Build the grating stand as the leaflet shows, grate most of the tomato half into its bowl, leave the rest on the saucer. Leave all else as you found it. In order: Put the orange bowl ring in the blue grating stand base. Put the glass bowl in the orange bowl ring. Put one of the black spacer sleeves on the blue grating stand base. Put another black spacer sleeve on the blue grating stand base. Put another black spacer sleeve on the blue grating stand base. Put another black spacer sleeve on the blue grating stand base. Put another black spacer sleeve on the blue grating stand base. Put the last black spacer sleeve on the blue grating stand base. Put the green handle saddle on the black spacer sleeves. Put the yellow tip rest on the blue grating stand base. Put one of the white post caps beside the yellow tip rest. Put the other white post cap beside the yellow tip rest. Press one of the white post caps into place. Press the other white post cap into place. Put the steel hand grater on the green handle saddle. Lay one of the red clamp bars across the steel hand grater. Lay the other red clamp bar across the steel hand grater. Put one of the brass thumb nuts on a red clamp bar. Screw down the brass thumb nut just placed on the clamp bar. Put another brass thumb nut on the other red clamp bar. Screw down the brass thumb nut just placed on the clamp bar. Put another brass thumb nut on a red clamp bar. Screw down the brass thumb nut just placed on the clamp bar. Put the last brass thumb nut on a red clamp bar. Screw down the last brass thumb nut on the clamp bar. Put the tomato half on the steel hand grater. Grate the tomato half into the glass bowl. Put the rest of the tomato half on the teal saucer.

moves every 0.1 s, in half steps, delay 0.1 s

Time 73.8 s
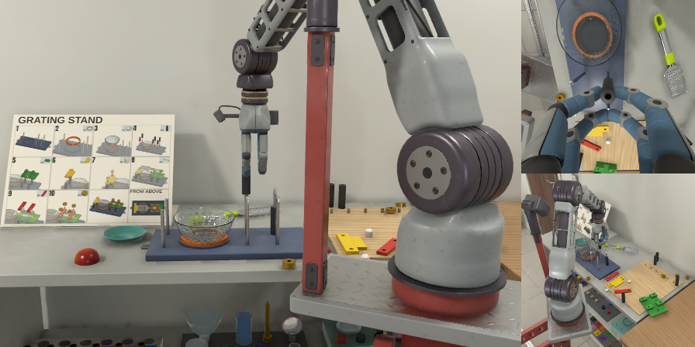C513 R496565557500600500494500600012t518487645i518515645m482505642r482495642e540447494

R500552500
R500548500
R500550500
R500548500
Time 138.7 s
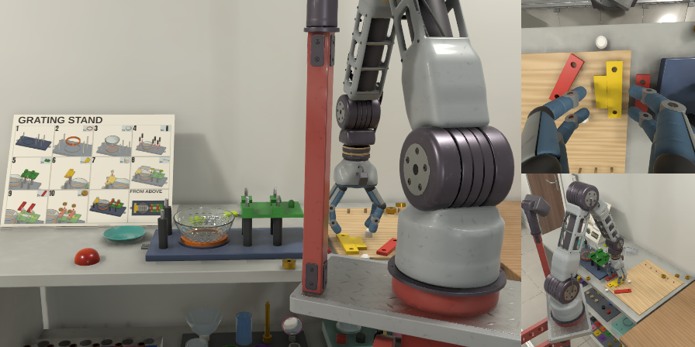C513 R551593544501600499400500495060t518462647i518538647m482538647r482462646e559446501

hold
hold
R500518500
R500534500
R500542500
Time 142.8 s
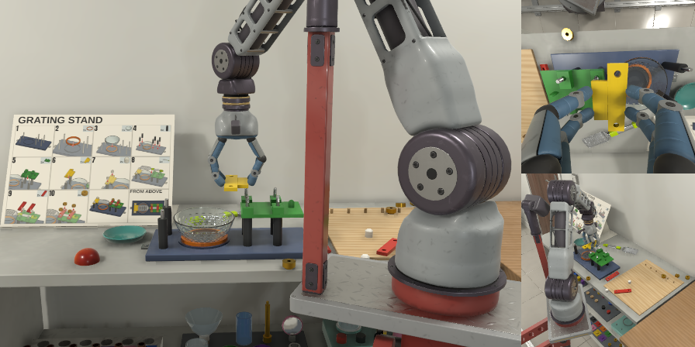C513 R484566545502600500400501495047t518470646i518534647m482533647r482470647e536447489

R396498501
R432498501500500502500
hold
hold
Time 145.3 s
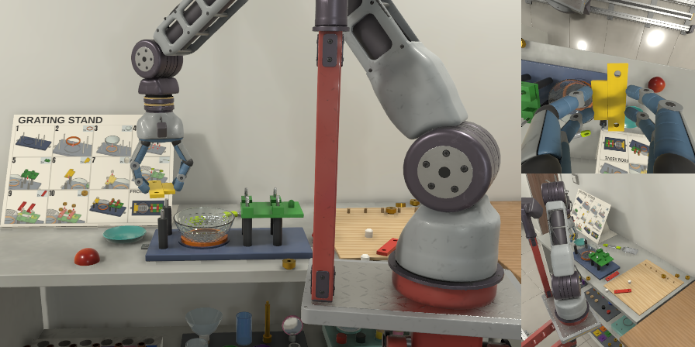C513 R449566529501600500403501477047t518470646i518534647m482533647r482470647e518453488

R506542584500524500500
R505538562500518500500
R502532536500510500500
R501518514
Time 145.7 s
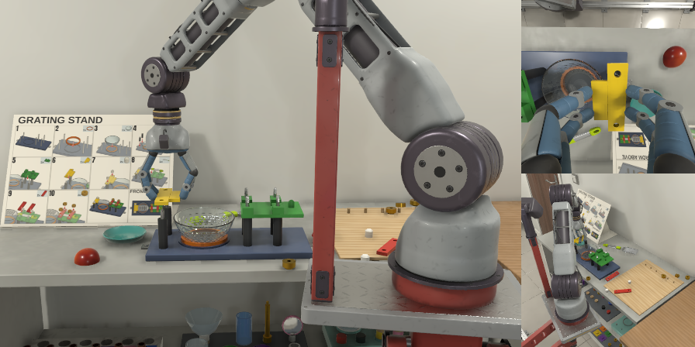C513 R450575544501600499400501492047t518470646i518534647m482533647r482470647e514461499

R500510508500502500500
R500502502
hold
hold
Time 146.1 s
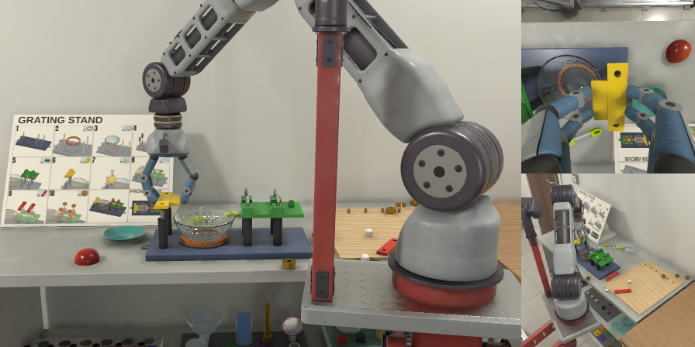C513 R450576545501600499400501493047t518470646i518534647m482533647r482470647e513462500

hold
R500504500
R500508500
R500510500
R500510498
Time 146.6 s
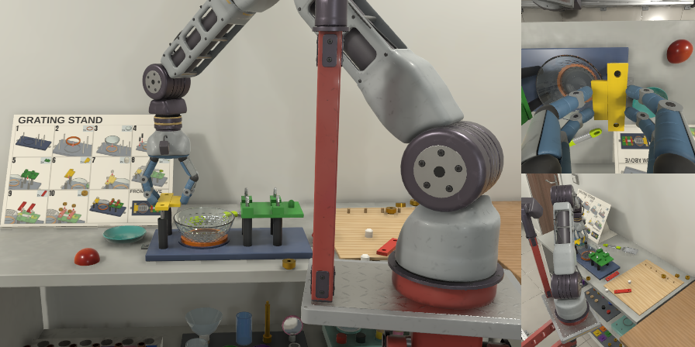C513 R450577545501600499400501492047t518470646i518534647m482533647r482470647e513462500

R500512498
R500512500
hold
R500502500
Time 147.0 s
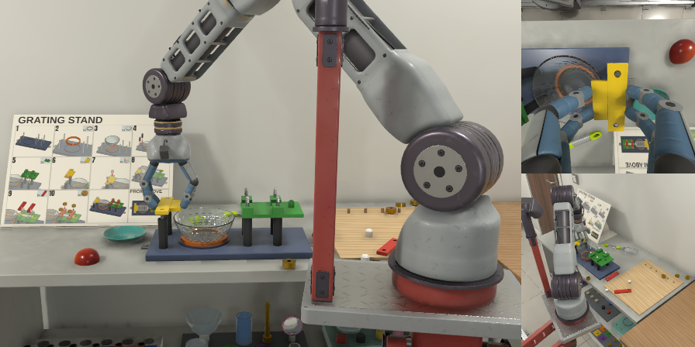C513 R450579545501600499400501492047t518470646i518534647m482533647r482470647e512463500

hold
hold
R500506500
R500512500
R500516500
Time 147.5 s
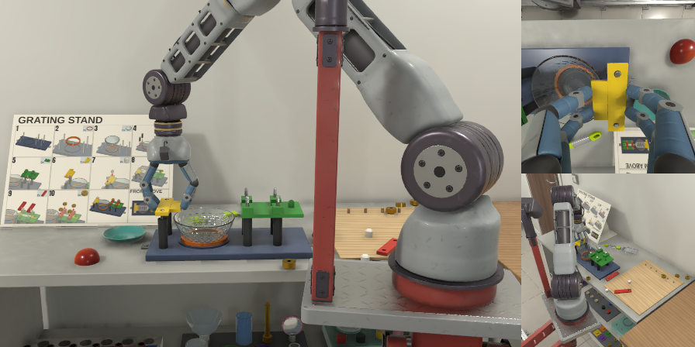C513 R450580545501600499400501492047t518470646i518534647m482533647r482470647e512463500

R500512500
R500508500
hold
hold
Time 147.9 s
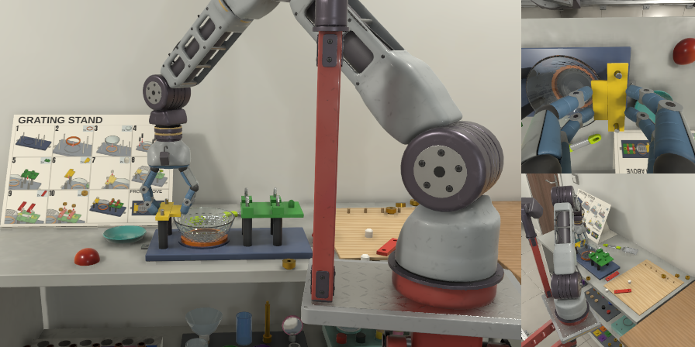C513 R450582545501600499400501492048t518470647i518534647m482534647r482469647e511464501

Rt500504499i500495499m500495499r500505499
Rt500501500i500498500m500498500r500502500
Rt500499500i500501500m500501500r500499500
R500498500
R500490500t500499500i500501500m500501500r500499500
R500480500t500499500i500501500m500501500r500499500
R500474500t500496500i500503500m500503500r500496500
R498474500t500493500i500505500m500505500r500494500
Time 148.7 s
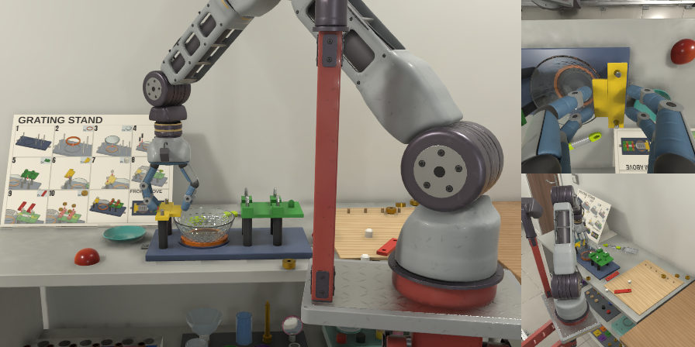C513 R450580545501600499400501492050t518469647i518535647m482535647r482468647e512463500

R500484500i500504500m500504500
R500494500i500501500m500501500
Rr500498500
hold
hold
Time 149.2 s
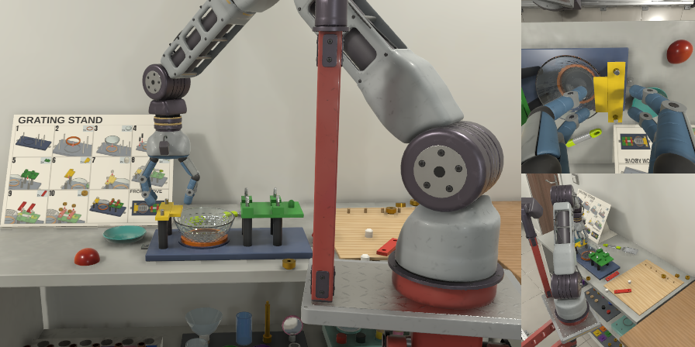C513 R450577545501600499400501492060t518462647i518538647m482538647r482462647e513462500

R504478498500504500500t500503500i500497500m500497500r500504500
R514458497500512500500t500507500i500493500m500493500r500508500
R541448490504536500500t500510500i500490500m500490500r500511500
R569460483506560498500t500511500i500488500m500488500r500512500
R593472474510580496500t500504500i500495500m500496500r500502500
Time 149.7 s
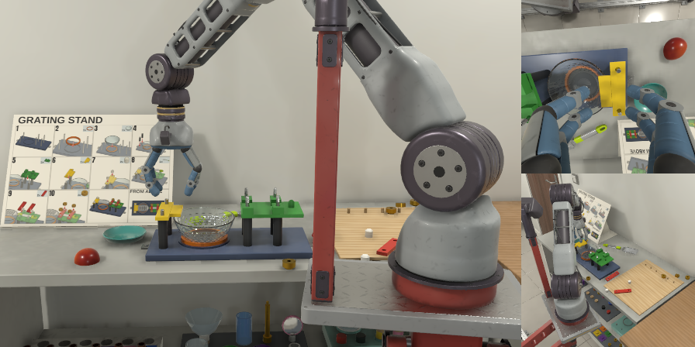C513 R453571544501600500400501503049t518468647i518533647m482533647r482468647e517458497

R603490475510590494500t500505499i500493498m500493498r500507498
R607498471510594494500t500501500i500499500m500499500r500502500
R607500473508596492500t500504500i500496500m500496500r500504500
R607500471508596490500t500502500i500496500m500497500r500503500
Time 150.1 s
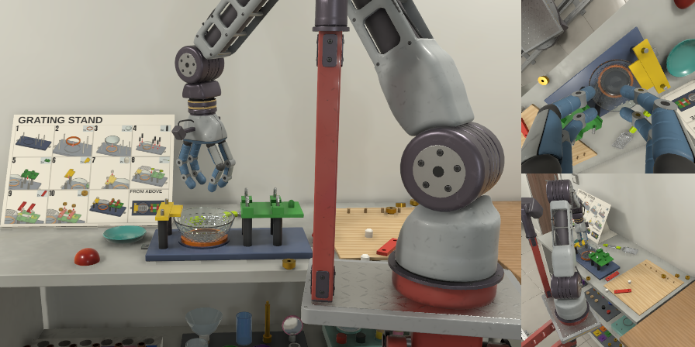C513 R473567539505600506419501559034t518475646i518525646m482525646r482476646e529448490

R609500473507596488500t500501500i500499500m500500501r500501500
R609500473505596486500i500499500m500499500
R607500475503596486500t500504499i500495499m500495499r500505499
R607500475501596486500t500501500i500499500m500498500r500500501
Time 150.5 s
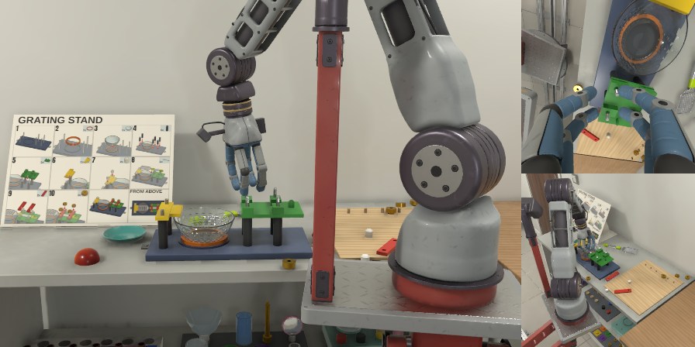C513 R496567534515599504473500596030t518477646i518523646m482524647r482478646e539443485

R609500475499596488500t500502500i500497500m500497500r500503500
R609500475495596488500t500499501i500502501m500501501r500498501
R609500475495596488500r500499500
R609500475492596490500
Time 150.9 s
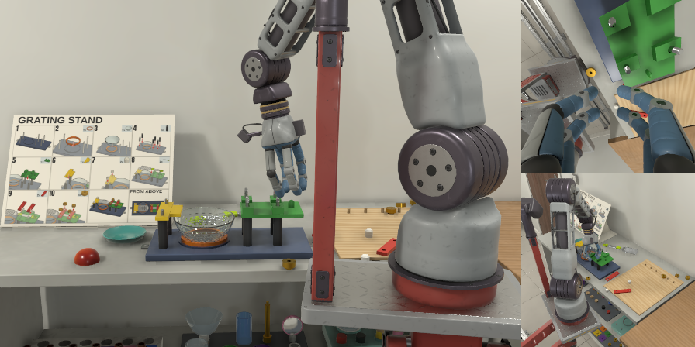C513 R518567528522597490539501592026t518479646i518521646m482521646r482480647e548440484

R609502475490596490500m500501500
R609508477488594491500
R605518477490590494500
R589544480492574496500
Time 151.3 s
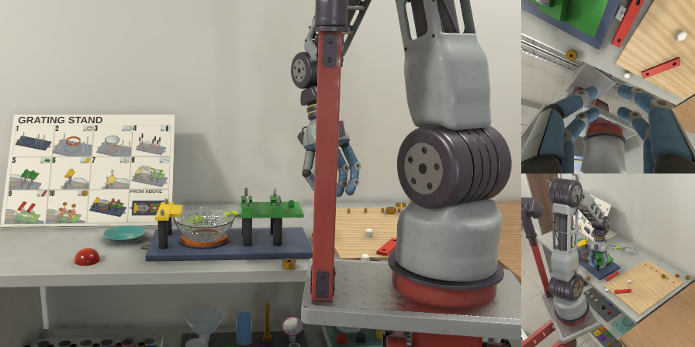C513 R540568522515594471588501547028t518478647i518522647m482522647r482478647e558438484

R565570485492556496500
R536590492494532498500
R518592495498514498500
R506578498
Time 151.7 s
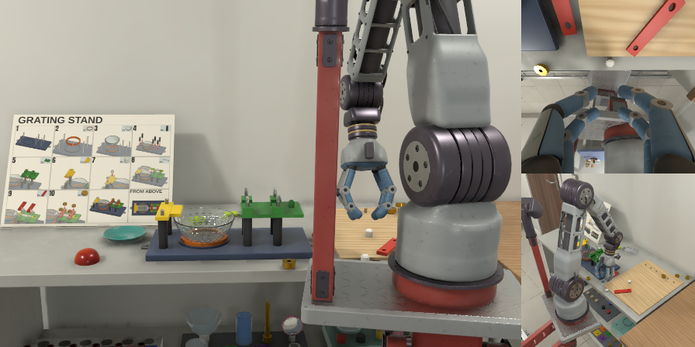C513 R553580519502592462600500507028t518478647i518522647m482522647r482478647e563441496

R500558500
R498534500
R500516500
R500504502
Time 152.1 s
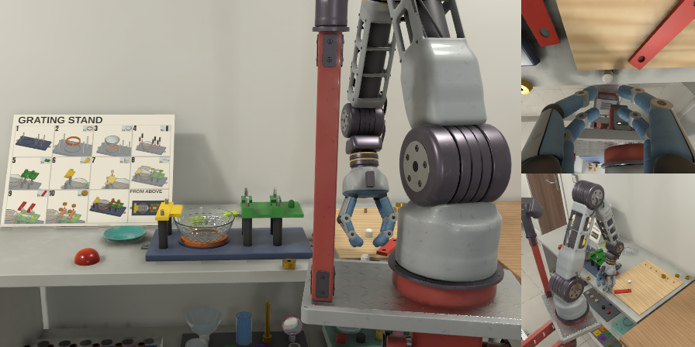C513 R554593518502592461600500506028t518478647i518522647m482522647r482478647e560447508

hold
hold
hold
R500516498
R500532498
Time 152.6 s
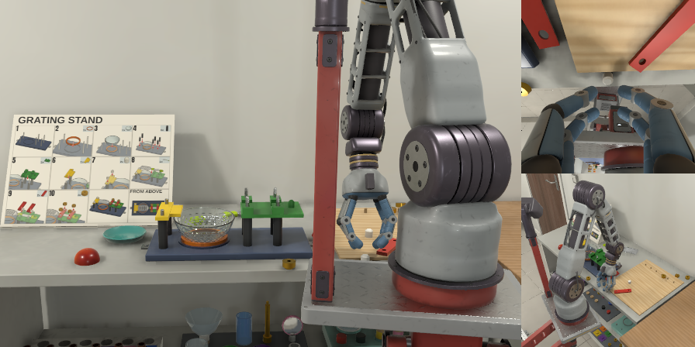C513 R554593519502592462600500506028t518478647i518522647m482522647r482478647e560448509

R500542498
R500536498
R500522500
hold
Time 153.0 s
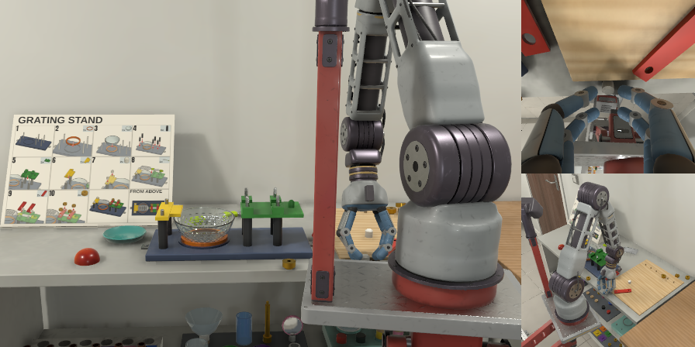C513 R554600518502592462600500506028t518478647i518522647m482522647r482478647e558452516

hold
hold
Rt500504500i500497500m500496500r500504500
Rt500507500i500493500m500493500r500507500
Rt500511500i500490500m500489500r500510500
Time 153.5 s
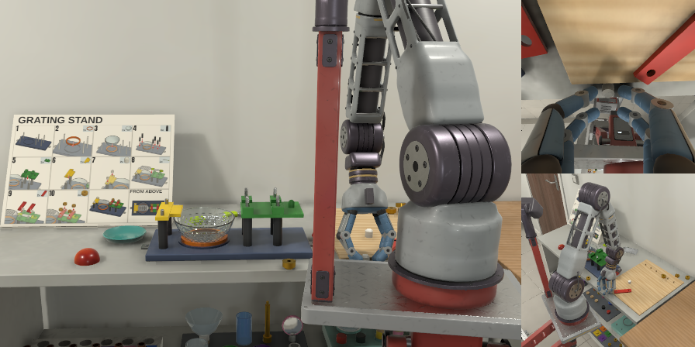C513 R554601518502592462600500506026t518479647i518522647m482521647r482480647e558452516

Rt500505499i500492498m500492498r500507498
Rt500515494i500478491m500478491r500521491
Rt500523488i500467482m500469482r500531482
R500490500t500525486i500466480m500470481r500530481
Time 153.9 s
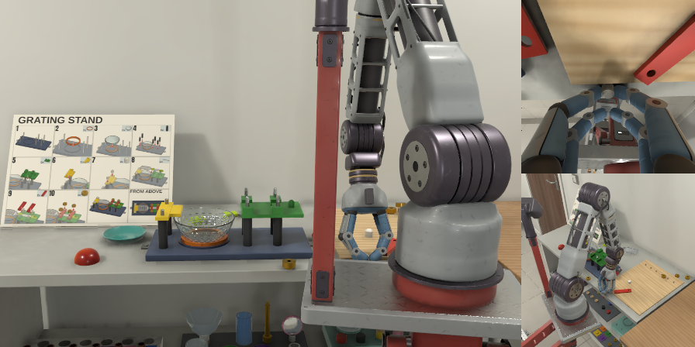C513 R554601518502592462600500506012t518486646i518514646m482506643r482494643e558453516

R500470500t500520491i500474487m500481490r500519490
R496440500t500512495i500483493m500490496r500510496
R488414501t500511496i500485494m500492497r500508497
R468404505
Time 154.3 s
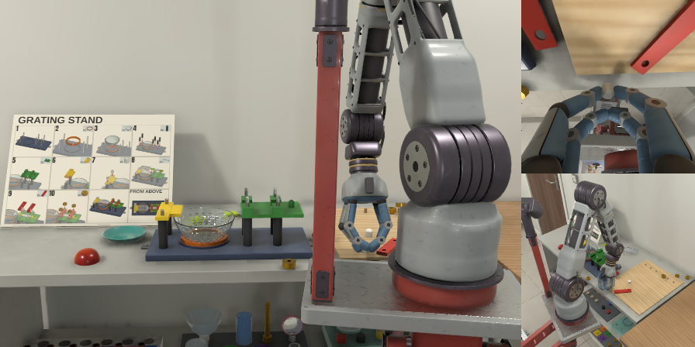C513 R553593518502592462600500506011t518487646i518514646m482505643r482494643e559449510

R440414507t500514494i500481492m500488494r500512494
R413436510t500517492i500477490m500484492r500516492
R397458511t500519490i500474487m500481489r500519489
R389476511t500522489i500471484m500478487r500522487
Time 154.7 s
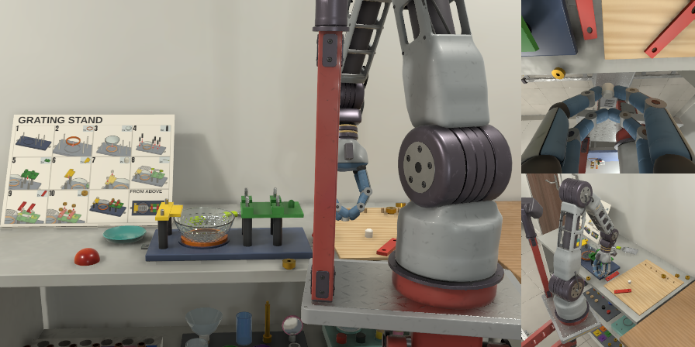C513 R540577520503593462600499506011t518487646i518514646m482505644r482494643e558441495

R387488511t500523488i500468482m500476485r500524485
R387494513t501524487i500466480m500474483r500526484
R385496513500502502500
R385498513
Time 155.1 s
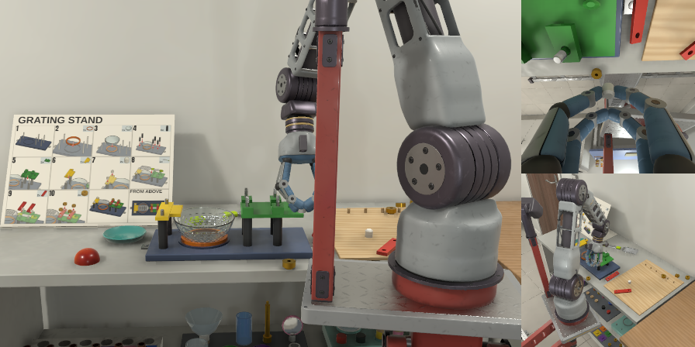C513 R518575522503593462600499506010t518488646i518514646m482505643r482495643e549443495

R387498513
R387498513
R385496511t499521489i500469483m500477486r500522487
R385498513t499524487i500466480m500474483r500525484
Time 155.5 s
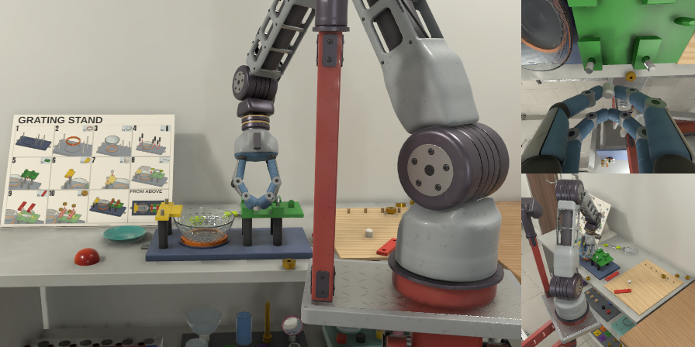C513 R494574525503593462600499506010t519488646i518514646m482505643r482495643e537448498

R387498513t499521489i500469483m500477486r500522487
R387498513t500522488i500467481m500476484r500524485
R385496513t500524487i500466480m500474483r500525484
R387496513
